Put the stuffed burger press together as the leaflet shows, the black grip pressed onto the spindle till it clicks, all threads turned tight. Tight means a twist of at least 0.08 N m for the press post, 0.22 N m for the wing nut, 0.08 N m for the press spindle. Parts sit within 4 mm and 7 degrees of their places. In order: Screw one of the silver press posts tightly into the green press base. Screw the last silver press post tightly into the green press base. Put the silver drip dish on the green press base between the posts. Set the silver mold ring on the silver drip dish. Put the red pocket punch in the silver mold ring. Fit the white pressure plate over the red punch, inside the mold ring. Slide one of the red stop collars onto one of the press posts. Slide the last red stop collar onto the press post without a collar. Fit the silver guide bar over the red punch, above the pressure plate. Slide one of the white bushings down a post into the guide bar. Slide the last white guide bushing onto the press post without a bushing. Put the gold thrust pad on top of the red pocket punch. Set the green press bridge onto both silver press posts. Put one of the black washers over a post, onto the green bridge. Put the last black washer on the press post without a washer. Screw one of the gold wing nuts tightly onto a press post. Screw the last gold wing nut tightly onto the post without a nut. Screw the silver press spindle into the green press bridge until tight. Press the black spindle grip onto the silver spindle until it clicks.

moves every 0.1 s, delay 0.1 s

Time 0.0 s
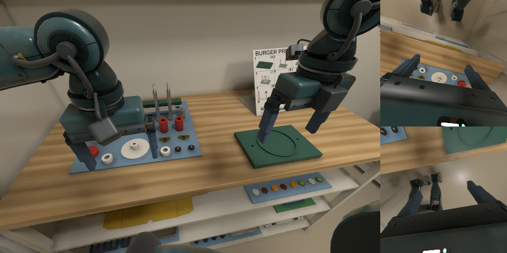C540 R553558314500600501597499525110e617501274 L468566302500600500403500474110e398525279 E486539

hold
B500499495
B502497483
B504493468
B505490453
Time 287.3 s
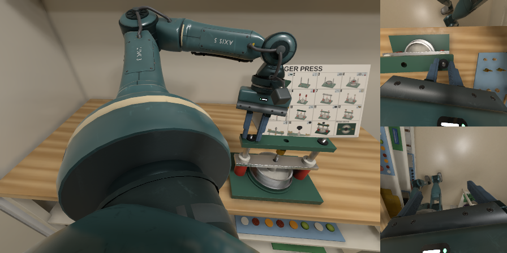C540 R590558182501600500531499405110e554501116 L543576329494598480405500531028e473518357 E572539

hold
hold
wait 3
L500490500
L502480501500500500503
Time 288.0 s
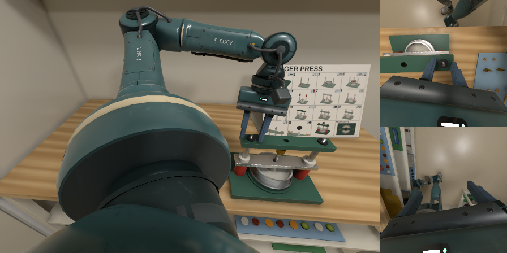C540 R590558182501600500531499405110e554501116 L543575329493598480405500531036e473518357 E572539

L513475504500499500500
L521476506500496500500
L511485511501485500500
L494495515503474500503
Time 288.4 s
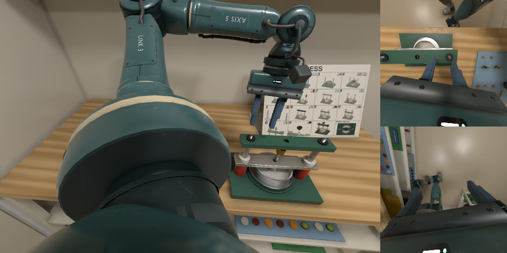C540 R590558182501600500531499405110e554501116 L548565331495598480403500526036e477509354 E572539

L482502517503469499503
L479506514503469500500e469521500
L480508512503469501500e470504492
L478508512503470501500e470489484
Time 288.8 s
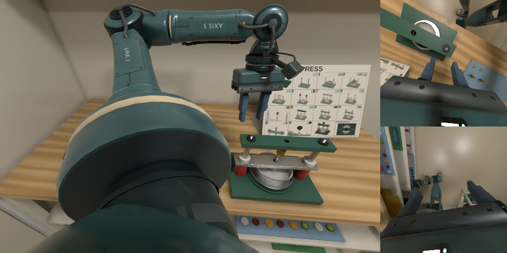C540 R590558182501600500531499405110e554501116 L541566338503599484402500479039e466517354 E572539

L475509512503471501500e469481478
L473511513503469502500e472476474
L471513513503467503500e474475472
L470513513502468503500
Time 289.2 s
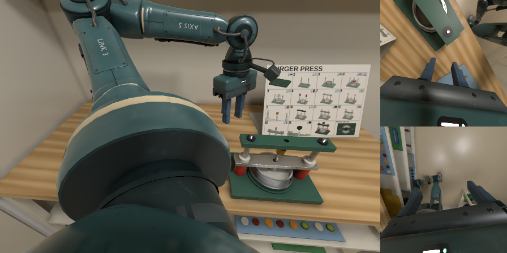C540 R590558182501600500531499405110e554501116 L530571343508599491423500436039e453510345 E572539

L468514513502468502500
L465516514502467503500
L464517513502469503500
L464517512501470503500e487490478
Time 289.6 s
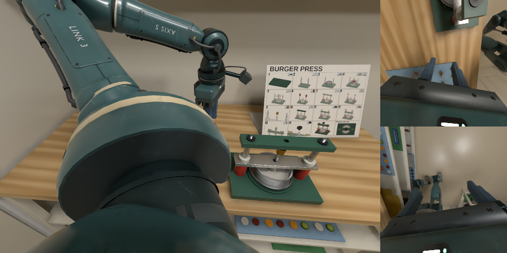C540 R590558182501600500531499405110e554501116 L515578349507600497463500407039e444501333 E572539

L463518512501471503500e484502484
L464519512501474503500e484506487
L464520511500477503500e489501487
L463520510500480503500
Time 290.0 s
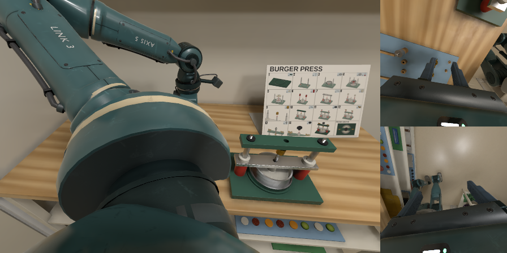C540 R590558182501600500531499405110e554501116 L499586354504600500505500400039e437500325 E572539

L464520509500484502500
L464521509500487501500
L465523508500491501500
L466523506500495501500
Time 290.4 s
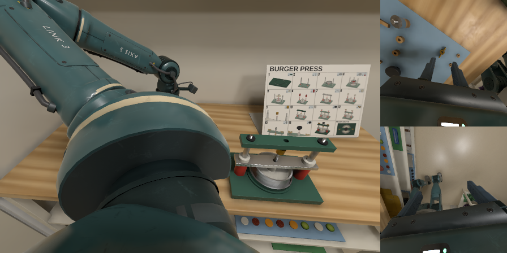C540 R590558182501600500531499405110e554501116 L483596358502600500529499404039e434499320 E572539

L466523505
L468524504e497502499
L474520503e499502501
L483513502e499503501
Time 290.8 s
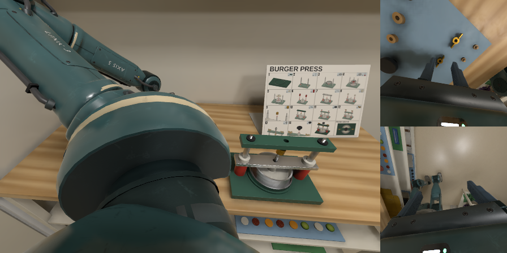C540 R590558182501600500531499405110e554501116 L469606360501600500532499405039e432501318 E572539

L492507500e499502500
Le499501500
hold
L500500500
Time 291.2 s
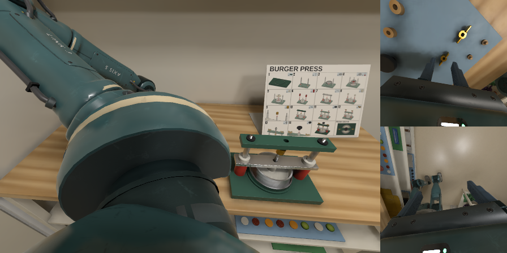C540 R590558182501600500531499405110e554501116 L465609361501600500531500405039e431502319 E572539

hold
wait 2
L500506500501499500500
L500512500501498500500
L500516500
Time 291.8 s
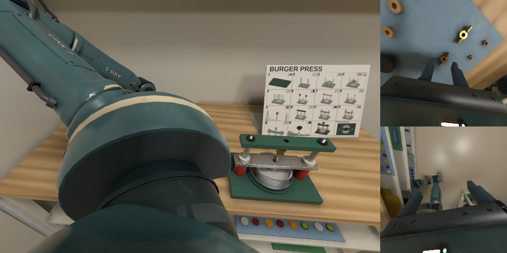C540 R590558182501600500531499405110e554501116 L465611361501600501532500405039e431502319 E572539

L500518500
L500515500
L500509500
hold
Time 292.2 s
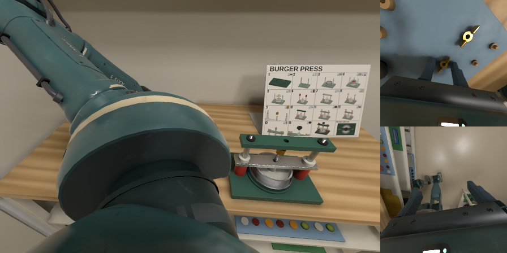C540 R590558182501600500531499405110e554501116 L465617361501600501533500406039e433505324 E572539

hold
hold
L500500500500500500461
hold
hold
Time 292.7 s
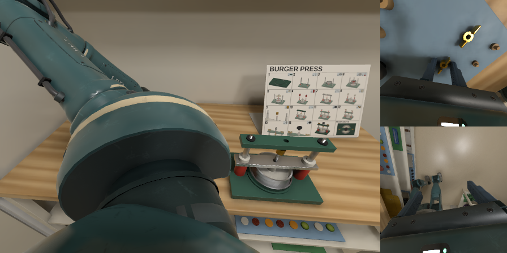C540 R590558182501600500531499405110e554501116 L465618361501600501533500406029e433505325 E572539

hold
hold
hold
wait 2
L500496500
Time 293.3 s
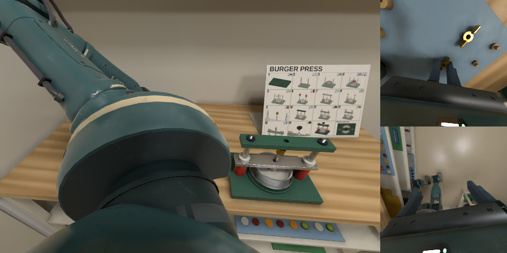C540 R590558182501600500531499405110e554501116 L465618360501600501533500406016e433505325 E572539

L500491500
L500485500
L500482500
L500485499
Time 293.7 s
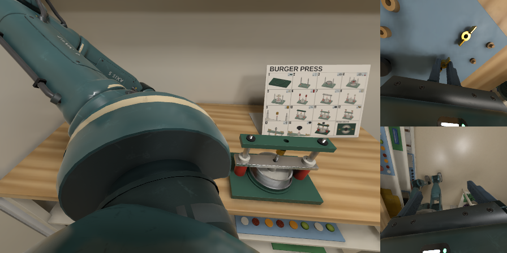C540 R590558182501600500531499405110e554501116 L465613361501600501533501406016e432504322 E572539

L500490500
L500495500
hold
hold
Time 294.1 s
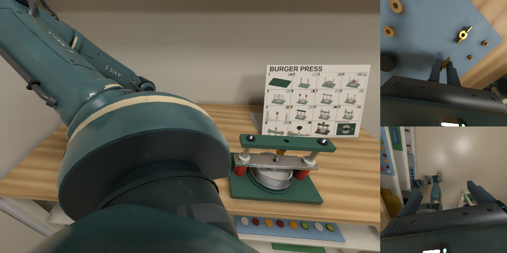C540 R590558182501600500531499405110e554501116 L465609360501600501533500406016e432501319 E572539

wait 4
L503488500500499500500e498498493
L509476499500497500500e499493489
L522470496500492500500e505489493
L535470495500487500500e507490499
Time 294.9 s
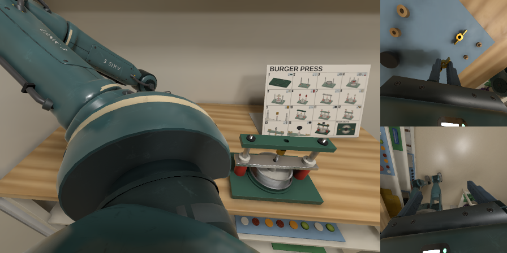C540 R590558182501600500531499405110e554501116 L468602360501600501537501407016e431500316 E572539

L543474496499484500500e511493509
L546479498499483500500e516493517
L549482498500482499500
L549485498500482499500
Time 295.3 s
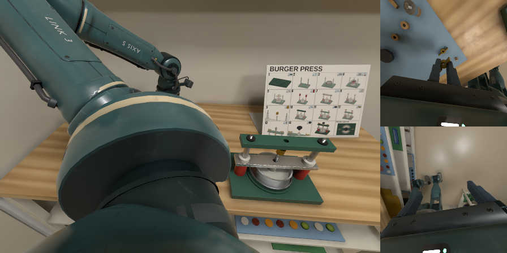C540 R590558182501600500531499405110e554501116 L487591359500600500558500419016e437495320 E572539

L549486498500481500500e518507528
L550486498500481500500e518511529
L551485497500481499500e524506527
L550485495500481499500
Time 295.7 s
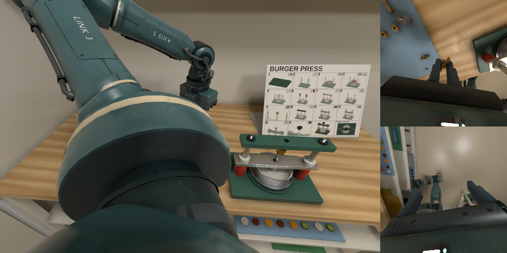C540 R590558182501600500531499405110e554501116 L509584358500600500579500438016e446496331 E572539

L549485492500481499500
L549485490500481499500
L549485487500481499500
L548485485500481499500e541492511
